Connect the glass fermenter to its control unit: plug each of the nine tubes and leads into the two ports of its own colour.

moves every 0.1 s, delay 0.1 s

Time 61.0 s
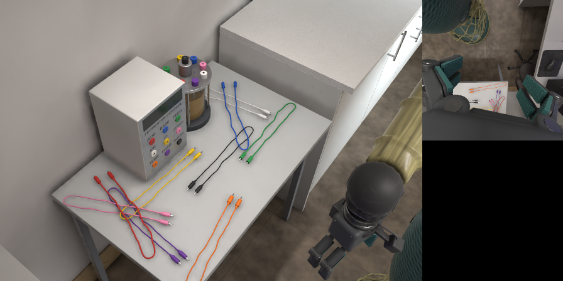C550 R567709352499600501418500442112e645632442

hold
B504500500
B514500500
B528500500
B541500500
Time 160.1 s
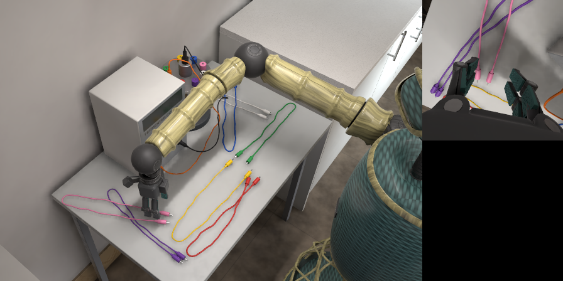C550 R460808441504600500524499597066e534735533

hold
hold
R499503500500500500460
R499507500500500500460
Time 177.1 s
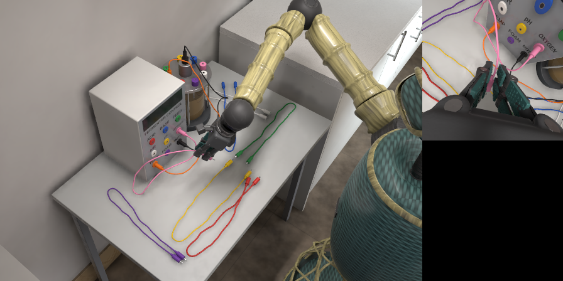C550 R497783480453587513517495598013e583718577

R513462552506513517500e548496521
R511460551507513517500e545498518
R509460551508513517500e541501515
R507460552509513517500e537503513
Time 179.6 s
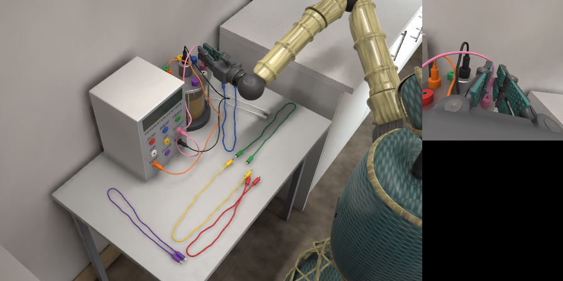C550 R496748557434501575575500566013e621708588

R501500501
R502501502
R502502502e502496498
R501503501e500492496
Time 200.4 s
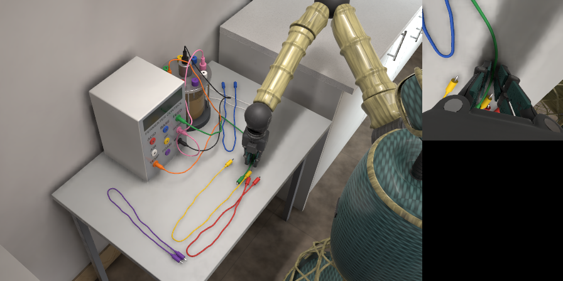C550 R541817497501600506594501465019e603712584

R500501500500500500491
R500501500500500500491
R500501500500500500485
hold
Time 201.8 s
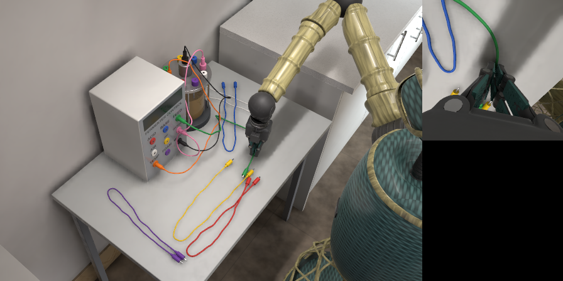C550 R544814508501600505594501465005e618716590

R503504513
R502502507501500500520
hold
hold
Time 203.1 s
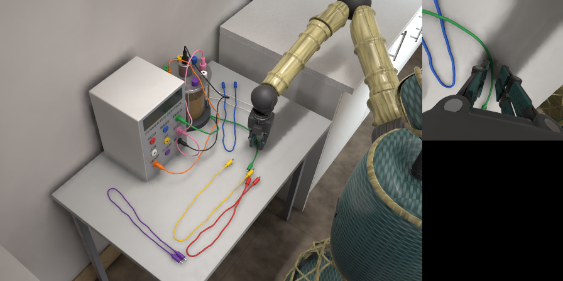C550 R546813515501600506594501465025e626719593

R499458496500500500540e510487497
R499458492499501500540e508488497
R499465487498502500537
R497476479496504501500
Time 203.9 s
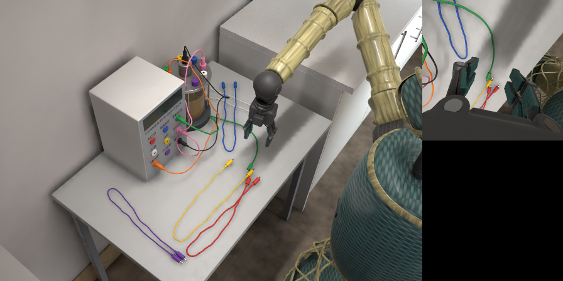C550 R543793501498600498590501456066e625708589

R496535488
R498528494499501501500
R499518497
R500510499
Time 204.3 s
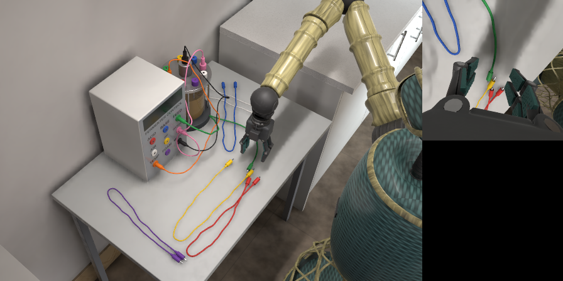C550 R542806496496600495589501454066e616710588

R500506500
hold
hold
hold
R501504499500500500466
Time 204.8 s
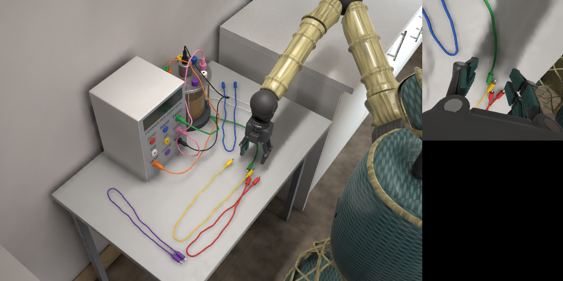C550 R542808496496600495589501454066e615711588

R501508499e498507503
R501509499e497508503
R502508499499499500500e498505501
R501510499e497503500
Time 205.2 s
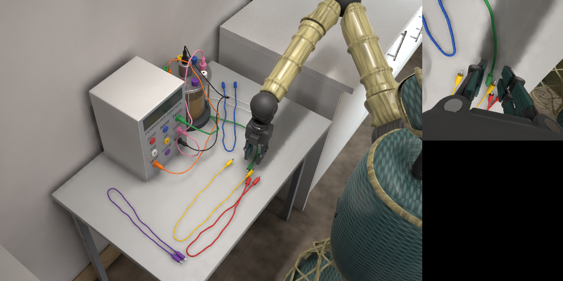C550 R542811496496600495589501454032e614713588

R500511499500500500500e495504500
R500511499
R500509499
R500506499
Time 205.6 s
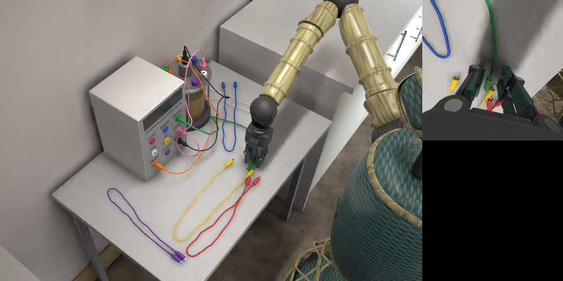C550 R542815495496600494589501454032e612714588

R500503499
hold
R500501500500500500468
hold
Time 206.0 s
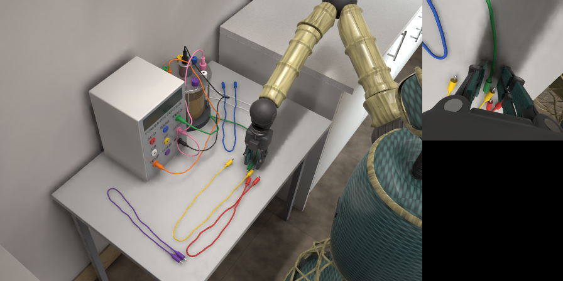C550 R542817495496600494589501454032e611715588

hold
hold
hold
hold
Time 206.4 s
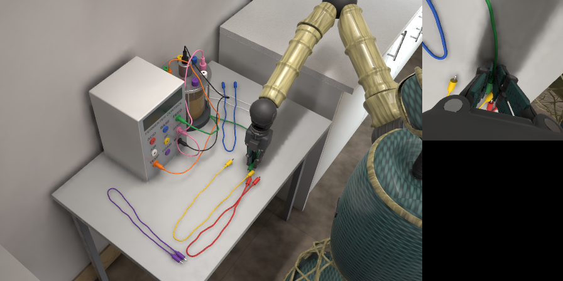C550 R542817495496600494589501454013e611715588

hold
hold
R500489499
R500475499500501500500
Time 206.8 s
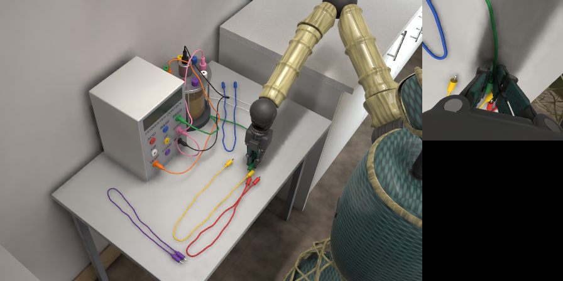C550 R542817495496600494589501454013e611715588

R500460501501504499500e514485497
R500449503503509498500e515480495
R499443506505515495500e512472491
R498441508506521493500e510467487
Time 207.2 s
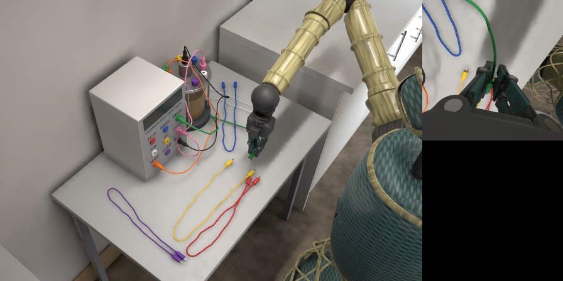C550 R542798496498600497584501446013e617708587

R498441508506525492500e508466484
R499442509506526491500e507467483
R499442510506527490500e506468482
R497443511505528490500e505470482
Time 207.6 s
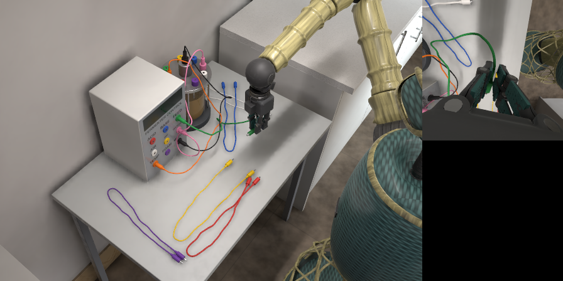C550 R542773500510599504558498419013e621695581

R496443511504528489500e504473483
R495445513503529488500e503476483
R492447515501530487500e502479484
R489449517500531488500e501482486
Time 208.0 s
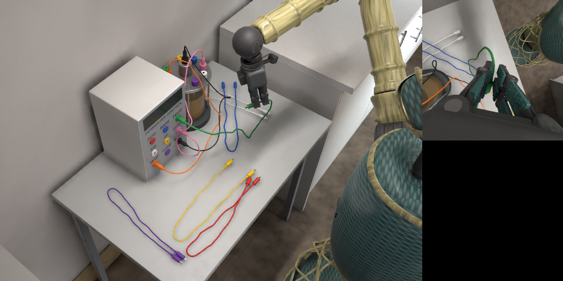C550 R540749506527596500518495402013e624683574

R485453519499532487500e498485488
R481457521498533487500e496488489
R477463524497534487500e494492491
R474467526495534488500e492495494
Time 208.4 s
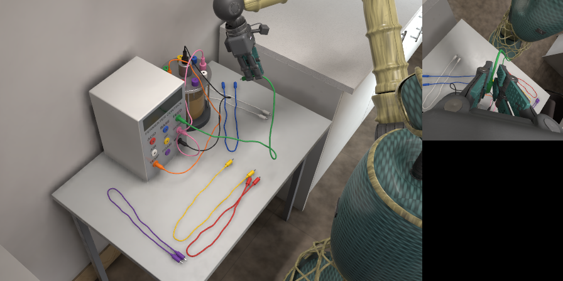C550 R534729514539590481469493405013e624677569

R470473528493533489500e490499497
R466478530492533489500e488502498
R463484530491533489500e486506501
R461488530490533490500e487509504
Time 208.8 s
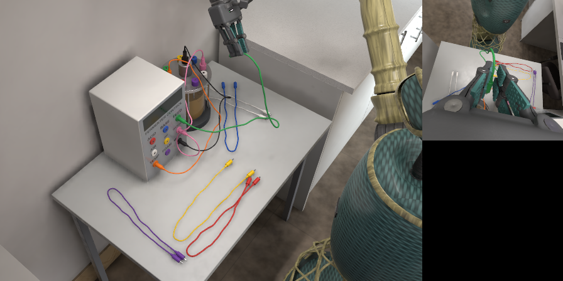C550 R520718527537580452426493433013e620676567

R459492531488533492500
R458496530487533494500
R457500528486533496500
R457503527485533497500
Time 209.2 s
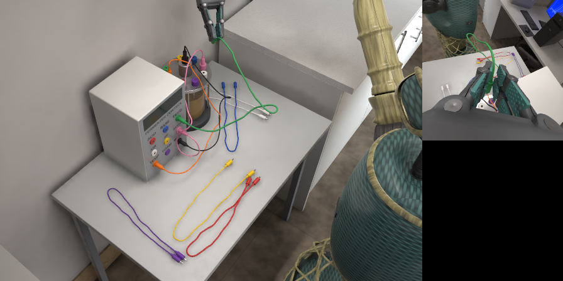C550 R503715540515565426403494476013e615680569

R456506525483534499500e508522519
R456511523483533501500e512525521
R456518521481531503500
R456526518479528505500
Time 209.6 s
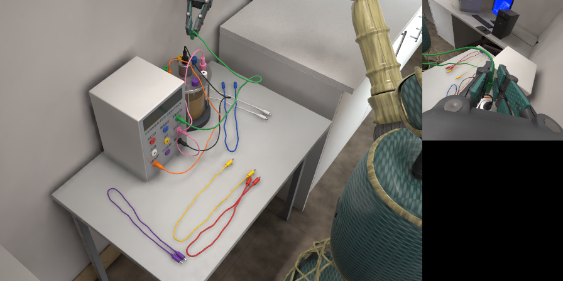C550 R484718550476545414403495524013e616689576

R459536514478523507500
R465544511480517507500
R476546507485511505500
R486543502490506503500
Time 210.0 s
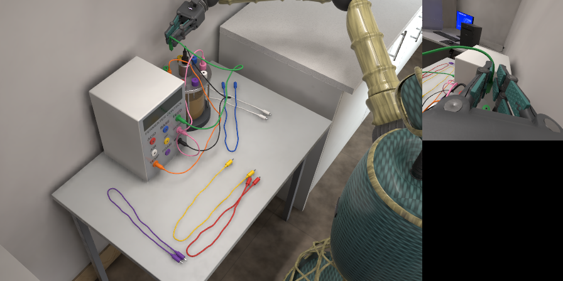C550 R468734556449516416414498552013e616705585

R494532499495503502500
R498521499
R500512499
R500507499
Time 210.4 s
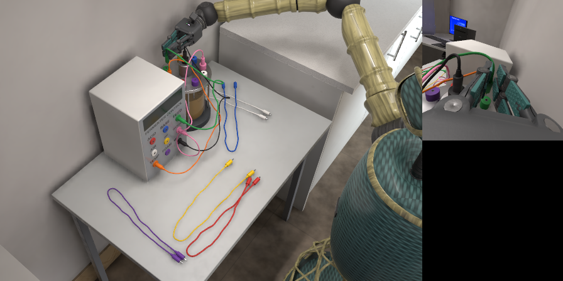C550 R466746556445508417417500555013e614715589

hold
hold
hold
hold
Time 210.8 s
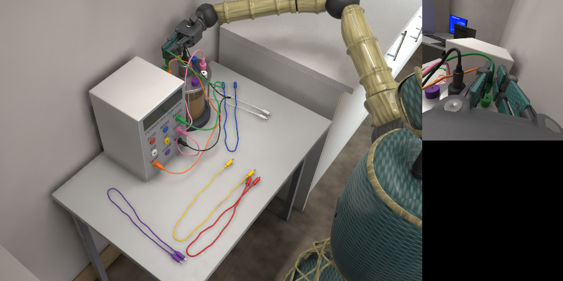C550 R465748556445509417417500555013e614716589

hold
hold
R500499498
hold
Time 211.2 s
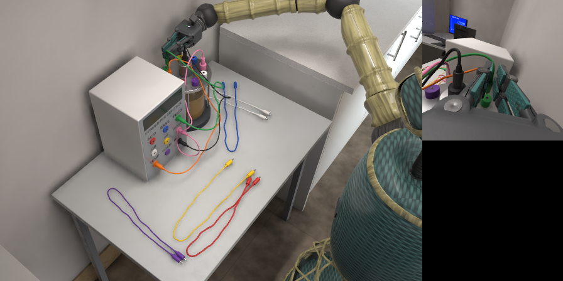C550 R465748556445509417417500555013e614716589

hold
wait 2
R500500500
R499500501498500502500
R497500501
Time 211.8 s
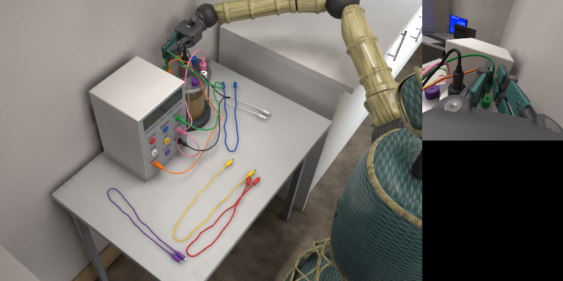C550 R465748556445509417416500555013e614716589

R496502502
R498503501
R499503499
R500504499
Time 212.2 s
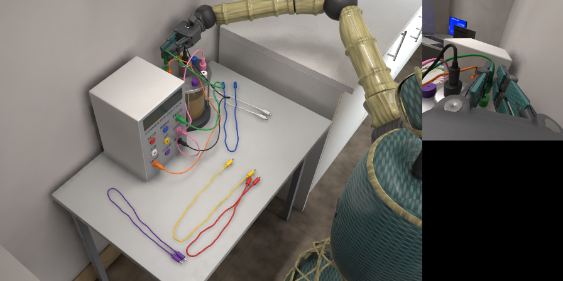C550 R464749557445506417416499555013e612718590

R500505499
R500505499
R500504499
R500503499
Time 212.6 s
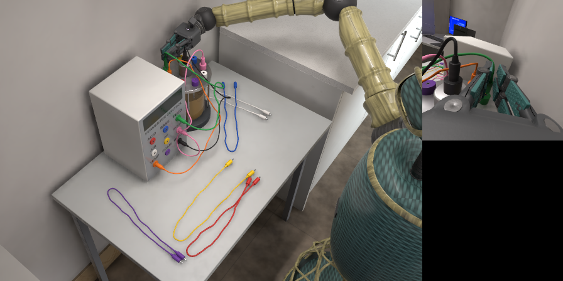C550 R464751557445506417416499555013e612718590

hold
R500502499
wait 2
R499504499
R499506499
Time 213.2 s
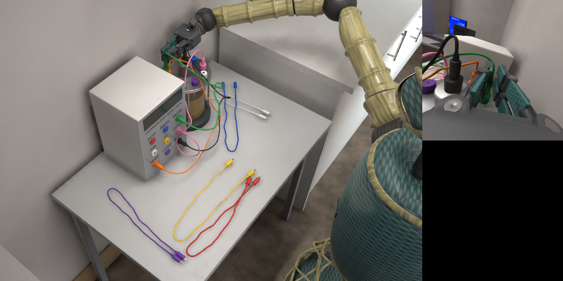C550 R464751557445506417417499555013e612719590

R499508499
R499510499
R499511499
R499513499
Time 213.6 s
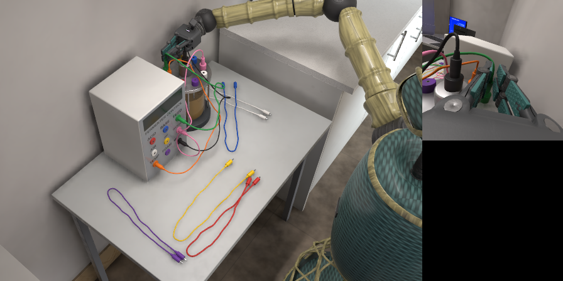C550 R464752557445505417417498555013e612719590

R499514499
R499516499
R498518499
R498520500
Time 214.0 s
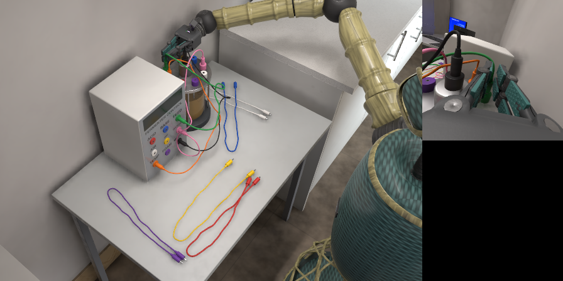C550 R465752557445504417417497555013e612720590

hold
hold
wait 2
R499519501
hold
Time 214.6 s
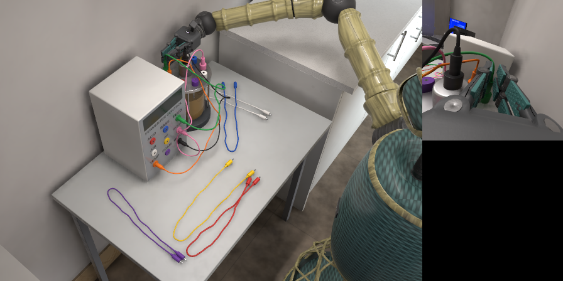C550 R464753556445502417417497555013e611721591

R499520501
R500519502502500495500
R500518503
R501518503
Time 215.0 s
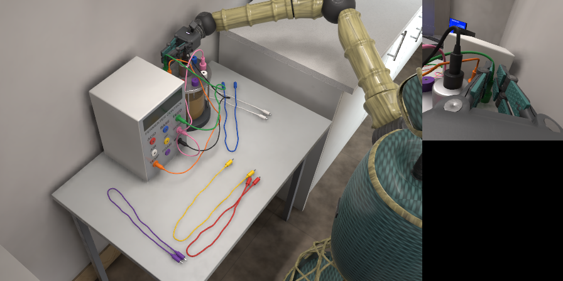C550 R464753556445502417417498555013e611722591

R501518503503500497500
R501518502504500498500
R500518501504500498500
R499518500
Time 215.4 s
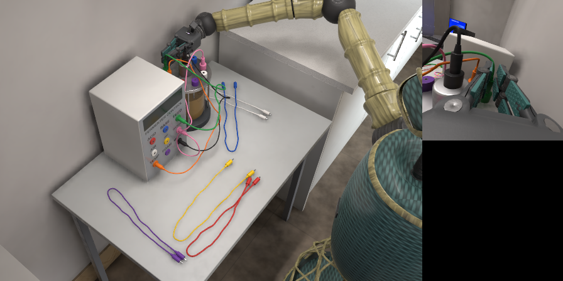C550 R464753556445502417417497555013e611722591

R498518499
R497518499502500494500
R497518499501500494500
R498517500
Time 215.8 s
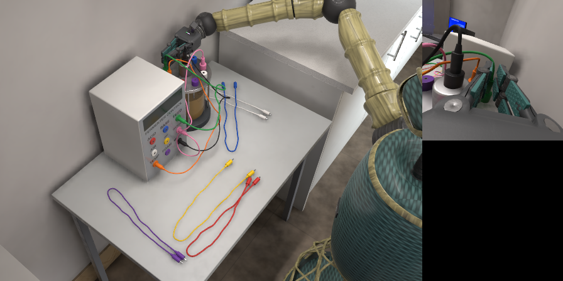C550 R464753556444503417417497556013e611722591

R500517501
hold
R500517502503499497500
hold
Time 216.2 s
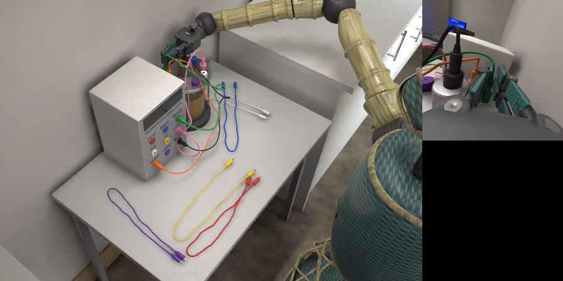C550 R464753556444502417417498556013e611722591

hold
R500511501
R500505501
R500501501e502495499
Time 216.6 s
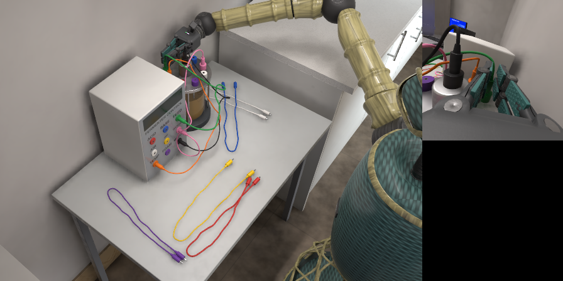C550 R464753556445503416416498555013e611721591

R500497501e502497500
R500495501
R501492501
R501489501500501500500
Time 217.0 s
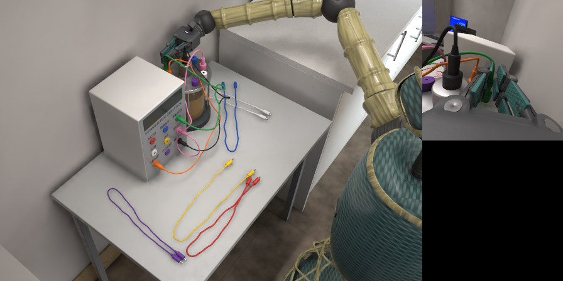C550 R464753556446506416416499554013e611720590

R501485501
R503483500
R505483498
R504496497
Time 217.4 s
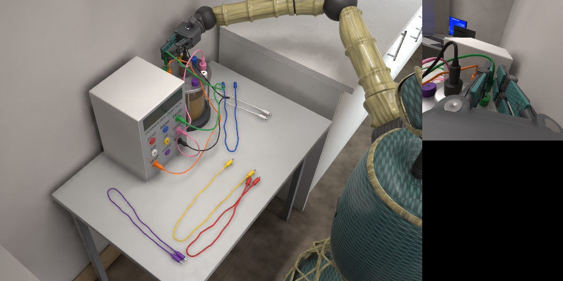C550 R465749556445506417417499555013e612718590

R501500499
hold
hold
hold
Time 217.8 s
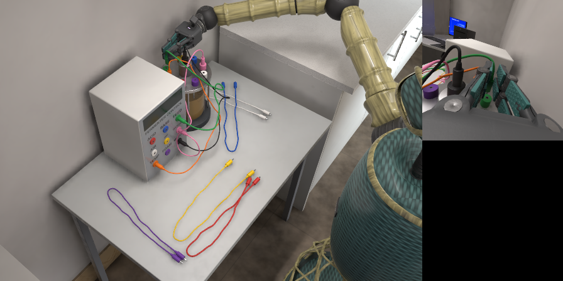C550 R465748556445506417417499555013e614718590

hold
hold
R500500500499500501500
R499500501498500503500
R498501502497500503500
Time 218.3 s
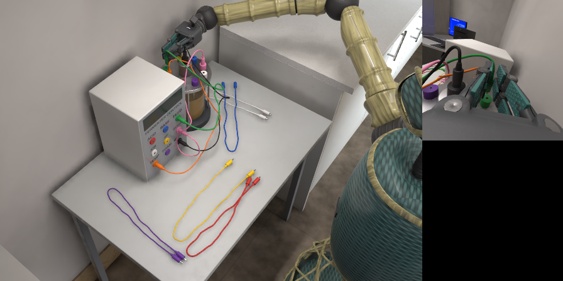C550 R465748556445505417417499555013e614718590

R498503501498500502500
R498503500
R499503500
R500505499
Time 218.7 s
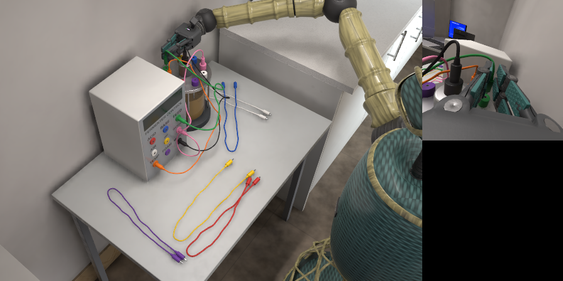C550 R464749557445501417417497555013e613721591

R500506499
R500505499
R500504499
R500503499
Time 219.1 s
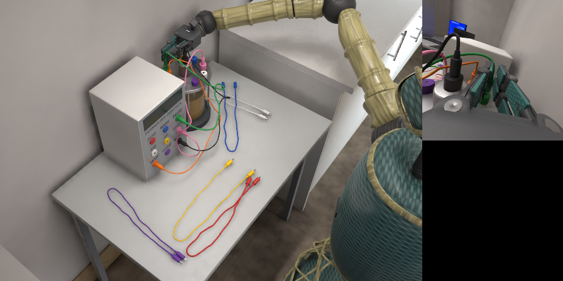C550 R464752557445501417417498555013e612722591

R500502499
hold
hold
R500503500
R500505500
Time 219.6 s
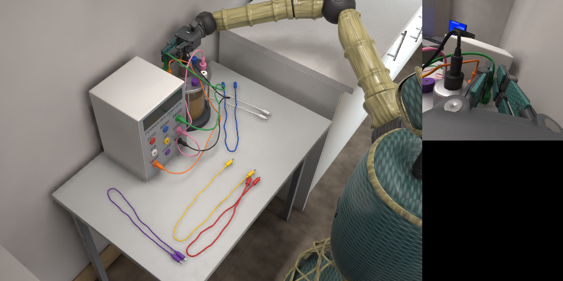C550 R464752557445501417417498555013e612722591

R500507500
R500509499501500499500
R500510499
R500512500
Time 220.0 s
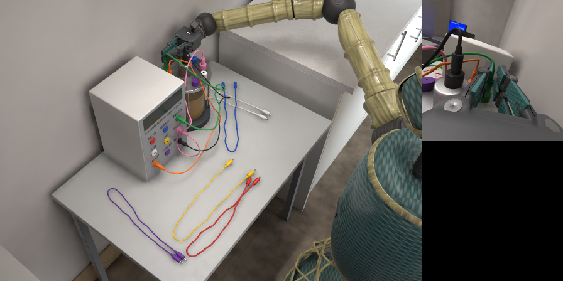C550 R465753557445500417417497555013e612723592

R499514500
R499515500
R499517499
R499519499
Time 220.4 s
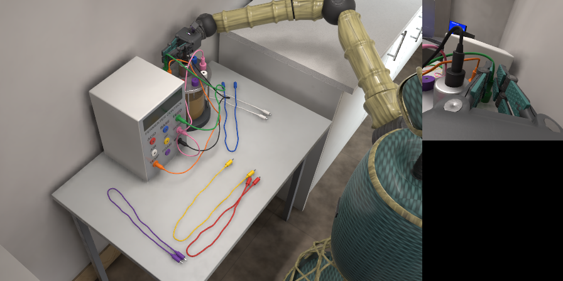C550 R465753557445499417417496555013e612724592

hold
R499518500
hold
hold
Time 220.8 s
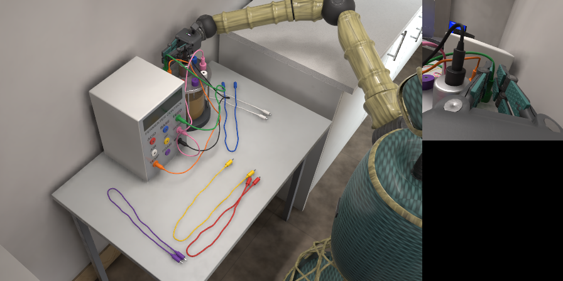C550 R465754557445498417417496555013e612725592

hold
R499508500
R499503500
R500500500
